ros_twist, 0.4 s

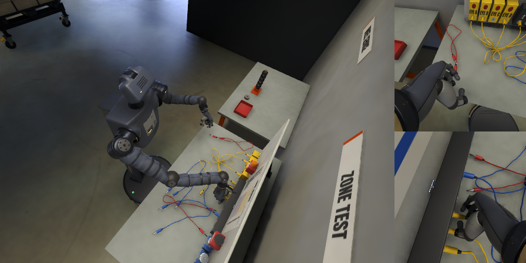R 706 -148 56, 52 25 -82, -34 -82 -46, 13, tips 13 27 106, 18 66 108, 7 44 66, -10 42 58, -22 41 52. L 412 308 133, -12 -52 -85, -91 -28 30, 13, tips 17 -27 106, 17 -67 108, 6 -43 74, -10 -40 66, -22 -39 59. Base. Camera 492 -571 1311, -9 57 -82, 95 30 11

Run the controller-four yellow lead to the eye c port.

right_twist: {linear: {x: -0.055, y: -0.028, z: 0.068}, angular: {x: 0.00, y: 0.00, z: 0.07}}
right_gripper: {position: 0.014}
right_thumb: {thumb_x: 0.003, thumb_y: 0.001, thumb_z: 0.003}
right_index: {index_x: 0.000, index_y: 0.000, index_z: 0.000}
right_middle: {middle_x: -0.001, middle_y: 0.002, middle_z: 0.011}
right_ring: {ring_x: 0.003, ring_y: -0.004, ring_z: 0.007}
right_little: {little_x: 0.001, little_y: -0.002, little_z: 0.007}
left_twist: {linear: {x: 0.130, y: -0.165, z: -0.012}, angular: {x: 0.16, y: -0.30, z: -0.18}}
left_gripper: {position: 0.013}
left_thumb: {thumb_x: 0.000, thumb_y: 0.000, thumb_z: 0.000}
left_index: {index_x: 0.000, index_y: 0.000, index_z: 0.000}
left_middle: {middle_x: 0.000, middle_y: 0.000, middle_z: 0.000}
left_ring: {ring_x: 0.000, ring_y: 0.000, ring_z: 0.000}
left_little: {little_x: 0.000, little_y: 0.000, little_z: 0.000}
cmd_vel: {linear: {x: 0.000, y: 0.000}, angular: {z: 0.000}}
